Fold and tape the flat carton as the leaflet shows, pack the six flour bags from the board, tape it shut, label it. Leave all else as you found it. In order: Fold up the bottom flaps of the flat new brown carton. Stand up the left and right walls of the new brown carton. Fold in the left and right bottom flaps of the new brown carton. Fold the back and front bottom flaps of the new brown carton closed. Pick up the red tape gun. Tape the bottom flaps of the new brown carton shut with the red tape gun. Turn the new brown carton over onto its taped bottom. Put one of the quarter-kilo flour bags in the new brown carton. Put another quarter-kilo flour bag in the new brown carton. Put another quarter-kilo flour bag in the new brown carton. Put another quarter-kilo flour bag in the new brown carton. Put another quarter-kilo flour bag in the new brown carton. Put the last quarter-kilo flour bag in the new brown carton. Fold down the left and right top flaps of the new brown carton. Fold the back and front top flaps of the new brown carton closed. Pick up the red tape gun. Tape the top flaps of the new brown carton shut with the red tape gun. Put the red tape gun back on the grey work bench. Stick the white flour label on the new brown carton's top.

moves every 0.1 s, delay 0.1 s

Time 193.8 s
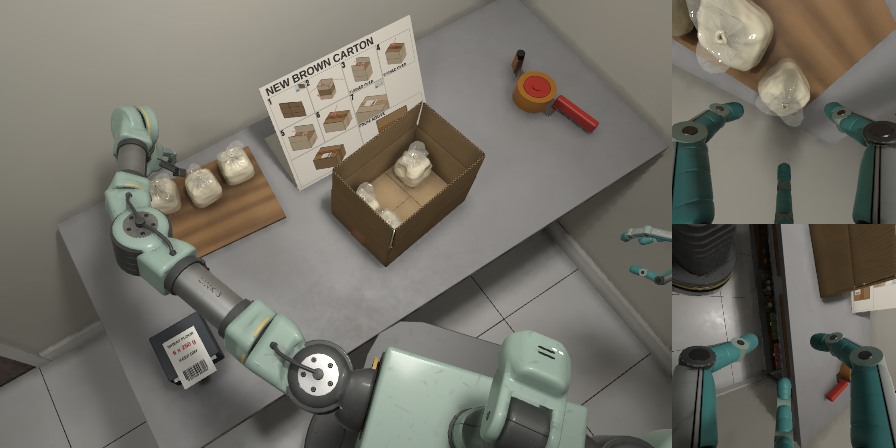C566 R657758349443577530506468595066t500459647i536521647m465520646e685700261 L388776403478597509510511401100t500558647i550471647m450471647e419701331

L501542498
L501536498
L501528498
L501522499
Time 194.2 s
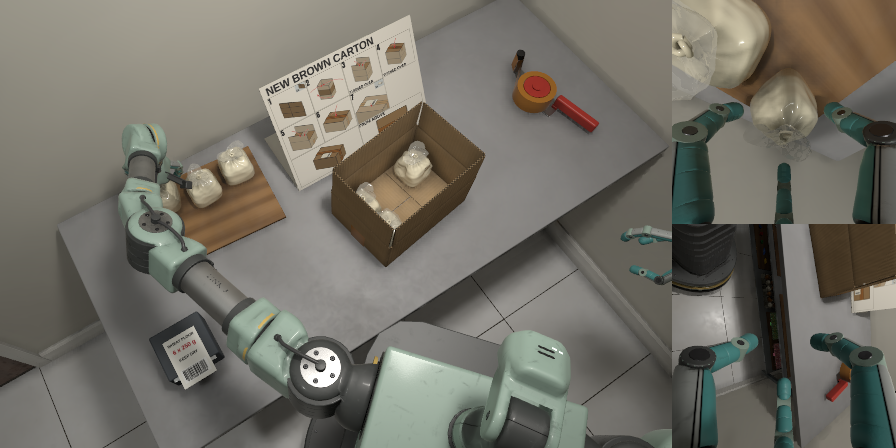C566 R657758349443577530506468595066t500459647i536521647m465520646e685700261 L388789403478597509511512401100t500558647i550471647m450471647e422708334

L501515499
L500510499
hold
hold
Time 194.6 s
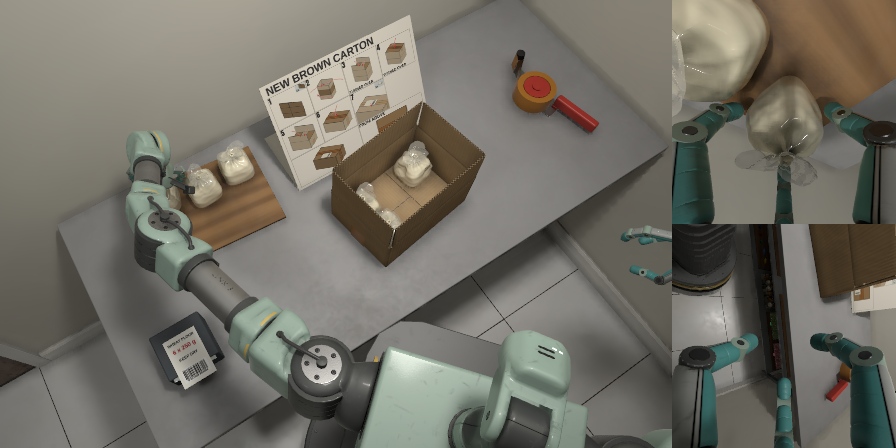C566 R657758349443577530506468594066t500459647i536521647m465520646e685700261 L388795403478597509511512401100t500558647i550471647m450471647e424711336

L501499498
Lt500495500i497502500m503502500
Lt500488500i490506500m510506500
Li490506500
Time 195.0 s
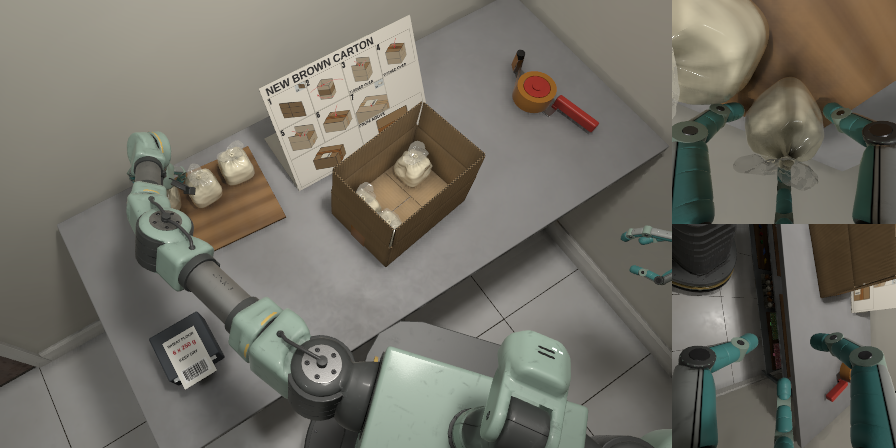C566 R657758349443577530506468594066t500459647i536521647m465520646e685700261 L388795403478597510511512401096t500555647i549472647m451472647e424712336

Lt500493500i490506500m510506500
Lt500492500i490506500m510506500
Lt500489500i490506500m511506500
Lt500488500i489506500m511506500
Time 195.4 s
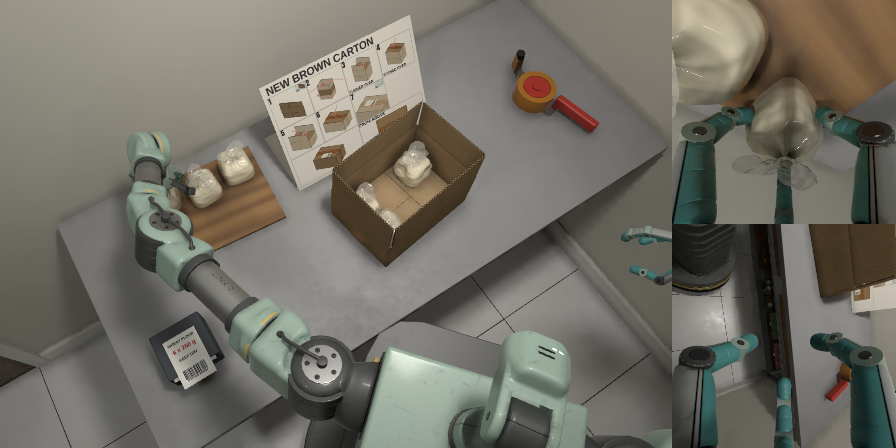C566 R657758349443577530507468594066t500459647i536521647m465520646e685700261 L389795403478597509511512401075t500547647i539478647m462478647e424712336

Lt500501499i496502499m511506499
Li500500499m512507499
Lm512507499
Lt500494499i494502499m504501498
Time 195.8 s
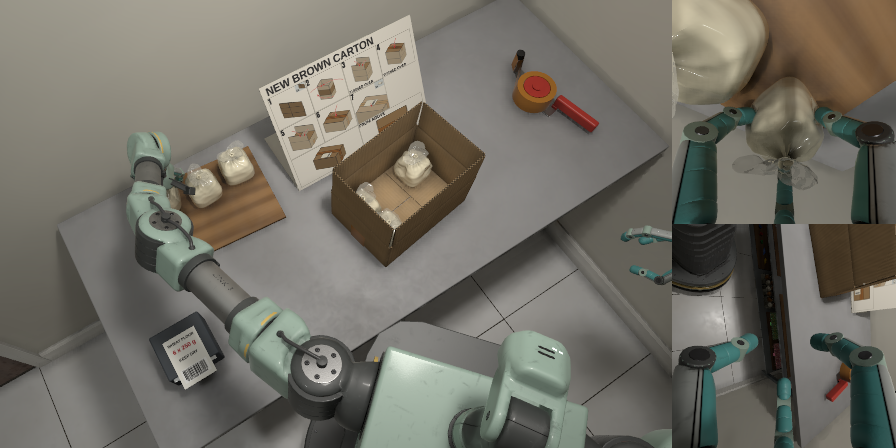C566 R657758349443577530506468595066t500459647i536521647m465520646e685700261 L388795403478597510511512401069t500547647i540479647m469483648e424712336

Lt500490499i488505498m507503497
Lt500487498i484508497m511505495
hold
Lt500490498i487507497m512506496
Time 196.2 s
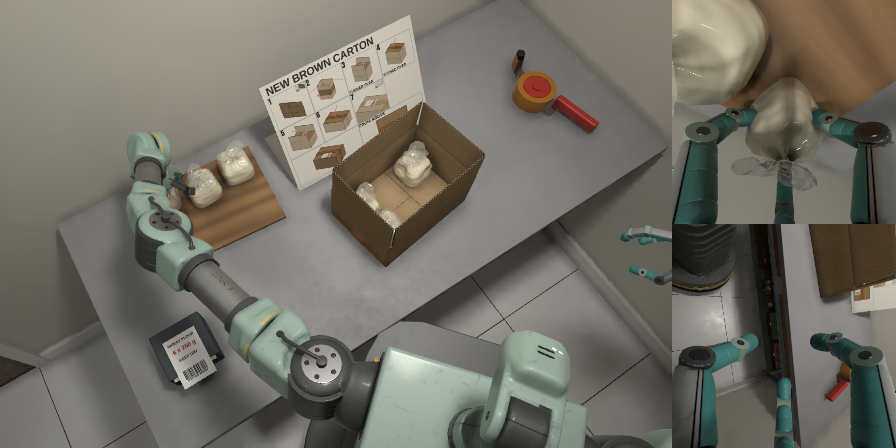C566 R657758349443577530506468595066t500459647i536521647m465520646e685700261 L388795403478597509511512401061t500542646i535480647m471484646e424712336

Lt500490499i487507497m511505497
Lt500490498
Lm510505497
Lt500490498i487507497m510505497
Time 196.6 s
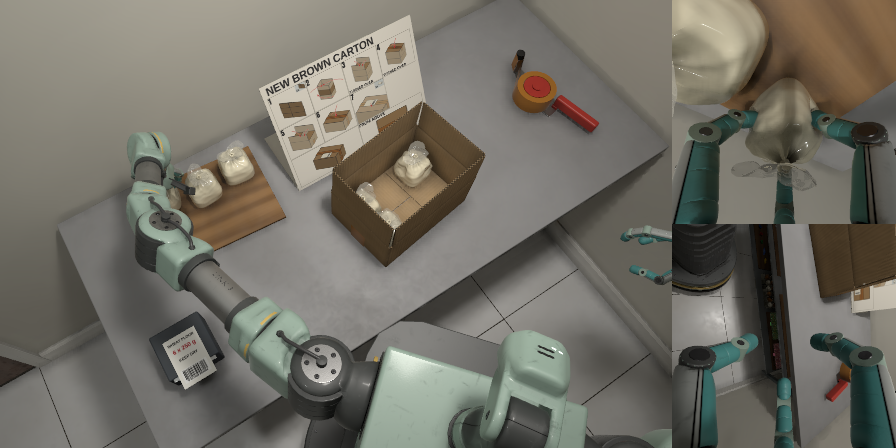C566 R657758349443577530506468595066t500459647i536521647m465520646e685700261 L388795403478597510511512401056t500540646i533481647m474486646e424712336

Lm510505497
hold
Lm510505497
Lt500491498
hold
Lm510505497
L501496499t500491498
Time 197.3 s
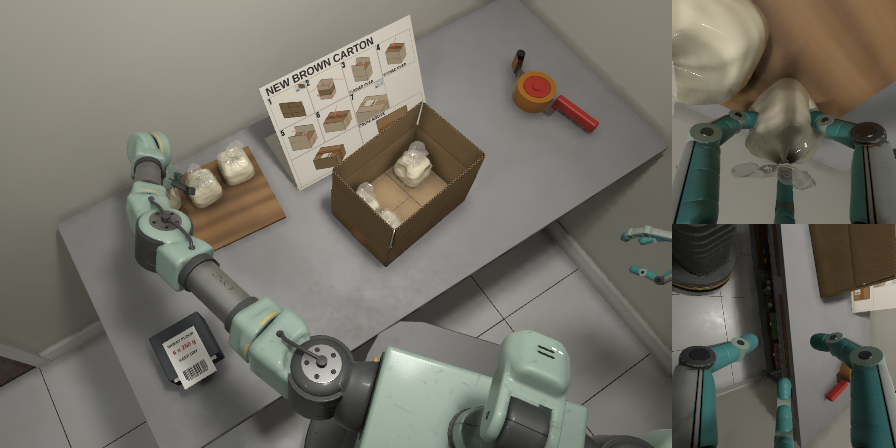C566 R657758349443577530506468594066t500459647i536521647m465520646e685700261 L388795403478597510511512401054t500538646i532481647m474487645e424712336

Li488508496
hold
Lm510504497
L501497498t500491498i487507497
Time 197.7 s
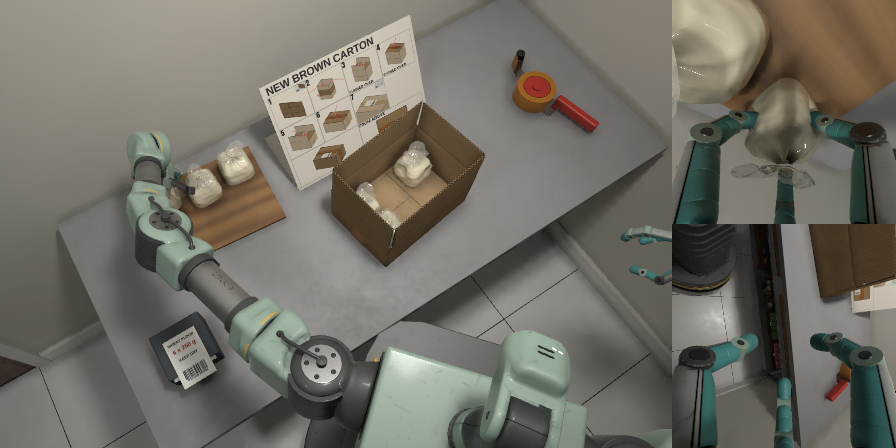C566 R657758349443577530506468595066t500459647i536521647m465520646e685700261 L388795404478597510511512401053t500538646i532481646m475488645e424712336

hold
hold
L501495498t500490498
L502491497i487508496
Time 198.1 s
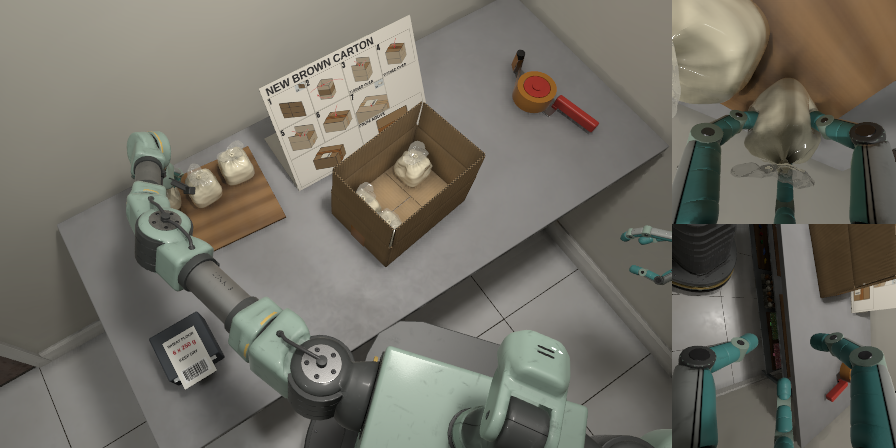C566 R657758349443577530506468595066t500459647i536521647m465520646e685700261 L388795403478597510511512401051t500538646i532481647m476488645e424712336

L502484497m509504497
L503476496
L502465497m509504497
L502455496
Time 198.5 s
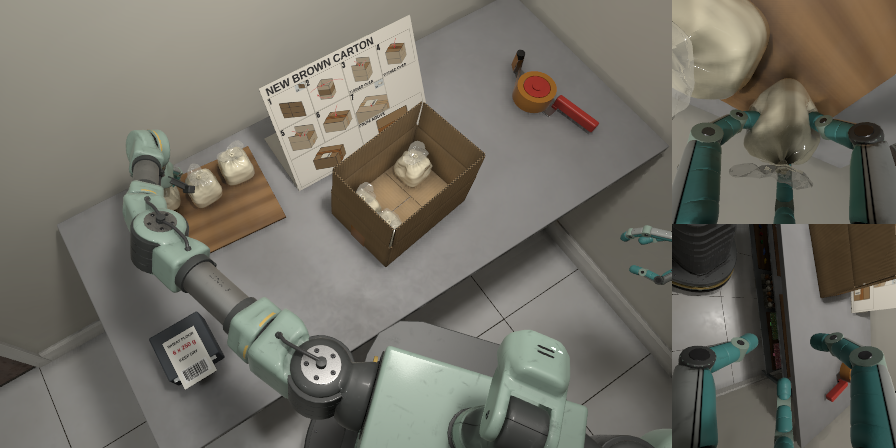C566 R657758349443577530506468595066t500459647i536521647m465520646e685700261 L389792403478597510511512401050t500536646i532482647m477488645e423710334

L502446497t500491498i486507496
L502440497
L507437498499503500500m509505497
L513436499498506500500
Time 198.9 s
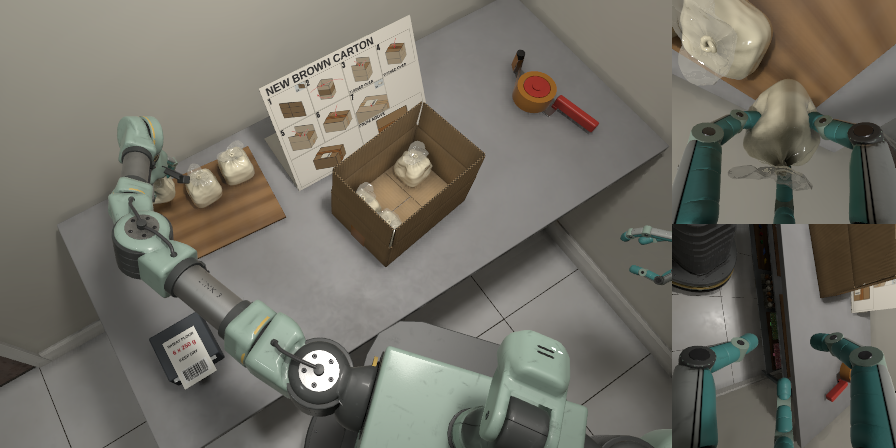C566 R657758349443577530506468594066t500459647i536521647m465520646e685700261 L389778403478597510511512401050t500536646i532482647m477487645e419703330

L525439499497512499500t500491498e497478494
L536443499496518499500m510505497e498479497
L549449499494524498500e501480499
L558454499493529498500e503483502
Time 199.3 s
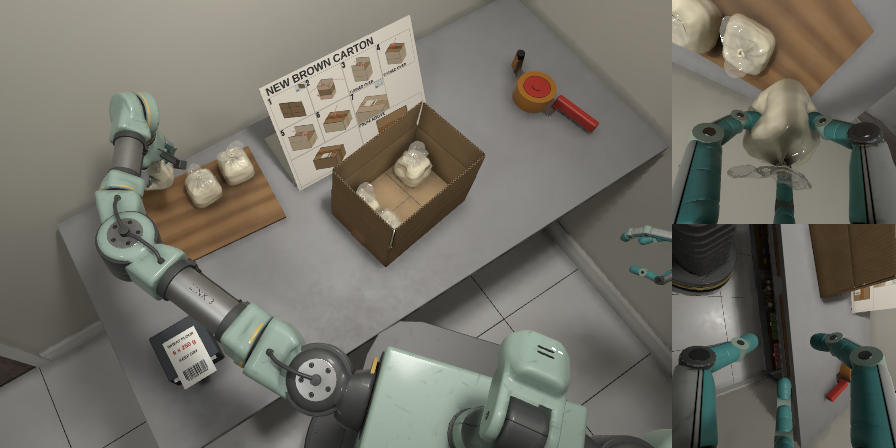C566 R657758349443577530506468595066t500459647i536521647m465520646e685699261 L395760403480597510501510400049t500536646i531482647m477487645e416696327

L564458499493532497500i486507496e506482506
L567459500493534497500
L567460500494534497500
L568460499494535497500i487507496
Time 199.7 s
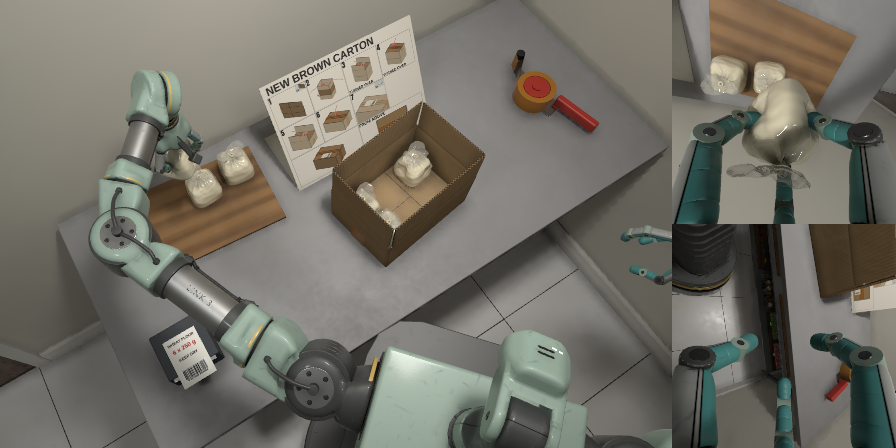C566 R657758349443577530506468595066t500459647i536521647m465520646e685700262 L413747403485598509469504405049t500536647i531483647m477487646e417691327

L568461499494535497500t500490498
L569462499495535496500
L570466499495535496500
L571471499496535496500i486507496m511506496
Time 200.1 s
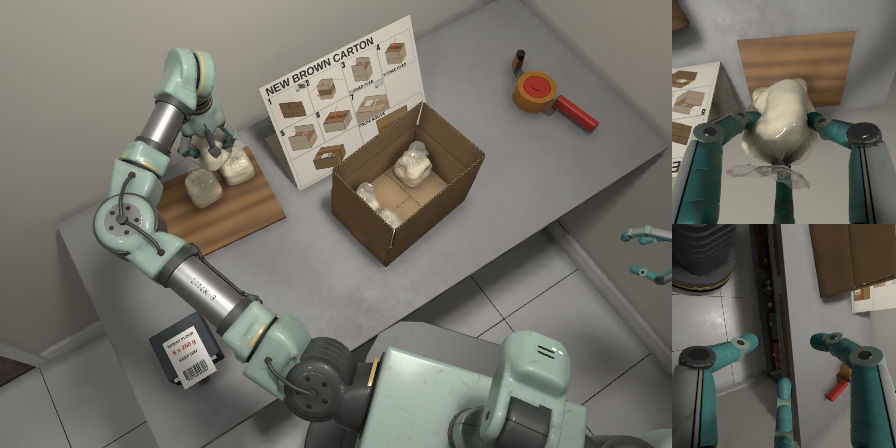C566 R657758349443577530506468595066t500459647i536521647m465520646e685700261 L434736403491599507437500423049t500535647i531483647m477487646e421685331

L572477499497535496500
L574483500497536496500
L575489499498536495500
L576493500498535495500m511507496e531488526
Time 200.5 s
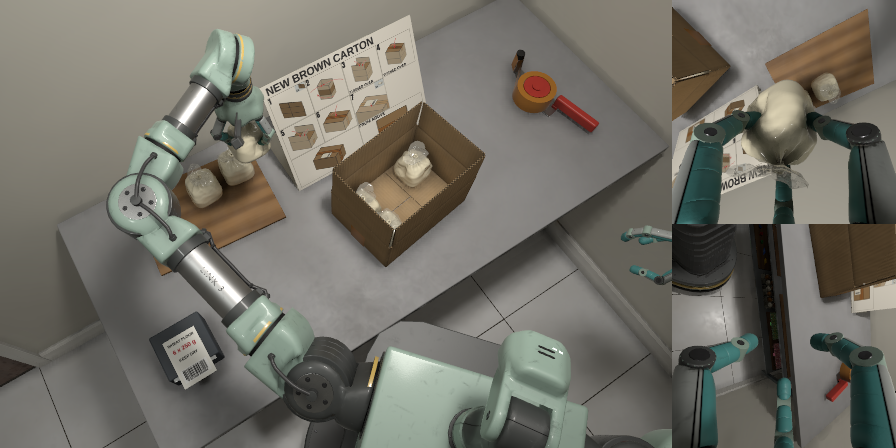C566 R657758349443577530506468595066t500459647i536521647m465520646e685700261 L456728403497600505413500451048t500535647i530483647m477486646e427680337

L577496499499535495500e532490526
L577497499500535495500e535491527
L577498499500535495500t500490497
L576499500501535495500
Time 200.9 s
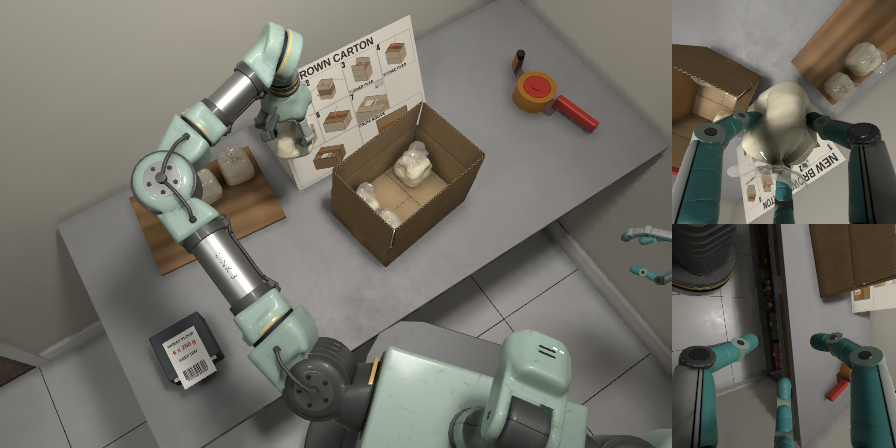C566 R657758349443577530506468595066t500459647i536521647m465520646e685699261 L480727403503600504401504487048t500535647i530483647m477486646e436676344

L576498500501535494500
L576498500502535494500
L577498500503535494500
L577498499503535494500
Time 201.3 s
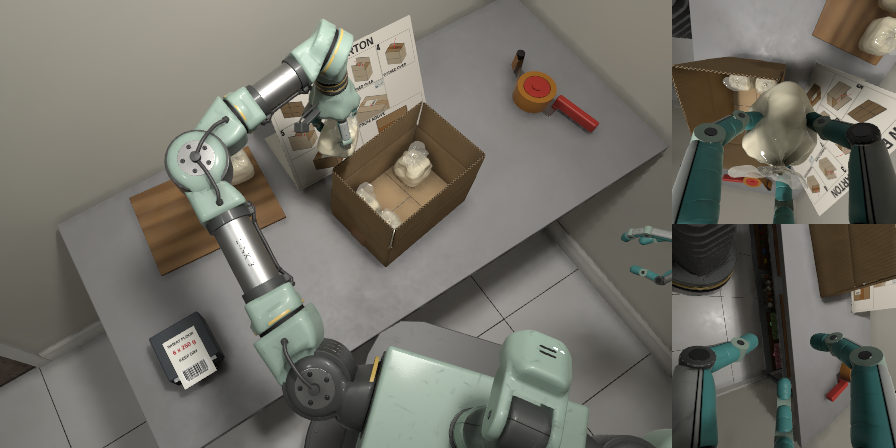C566 R657759349443577530506468595066t500459647i536521647m465520646e685699261 L504727404509600502403509524048t500535647i530483647m477486646e448675352

L576498499504534494500
L576498500504534494500
L576498499505534494500
L575498500505534494500
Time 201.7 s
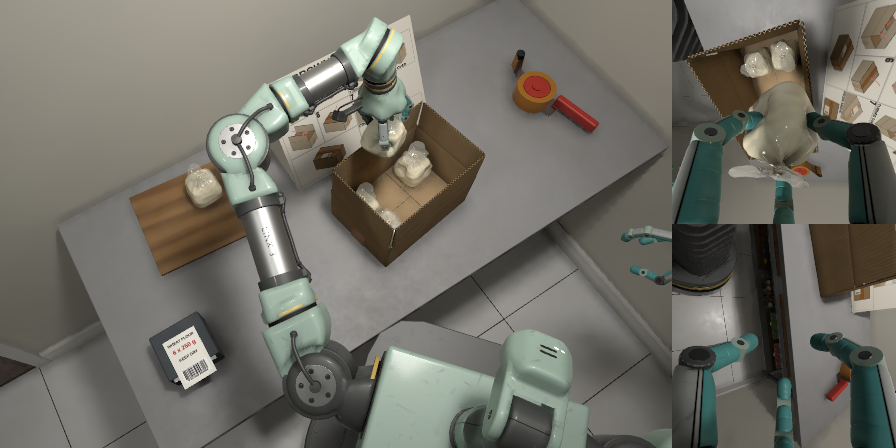C566 R657759349443577530507468594066t500459647i536521647m465520646e685699261 L528727404516599501419512558048t500535647i530483647m477486646e463675359

L569498499505532494500
L561498499505528494500
L547498499504522495500
L533498499503516496500
